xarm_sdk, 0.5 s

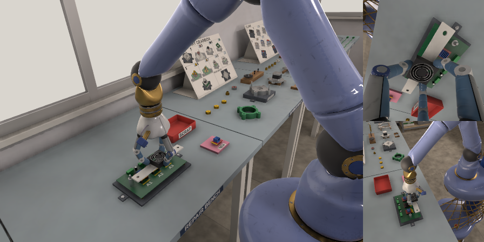R 490 96 91, 1 0 -100, 100 1 1, 51, tips 0 -33 146, 29 15 146, -30 16 146. Base. Camera 52 446 515, 60 -64 -49, -75 -66 -7
arm.set_servo_cartesian([489.8, 95.5, 90.6, 179.6, 0.1, 90.4])
arm.set_gripper_position(303)
arm.move_thumb(0.0, -33.3, 145.5)
arm.move_index(29.1, 14.8, 145.7)
arm.move_middle(-30.3, 15.6, 145.8)
base.move(0.0, 0.0, 0.0)

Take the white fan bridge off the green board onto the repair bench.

arm.set_servo_cartesian([408.2, 95.8, 38.2, 180.0, -0.1, 90.3])
arm.set_gripper_position(215)
arm.move_thumb(0.0, -9.6, 135.7)
arm.move_index(-2.9, 0.8, 129.7)
arm.move_middle(1.9, 0.2, 130.2)
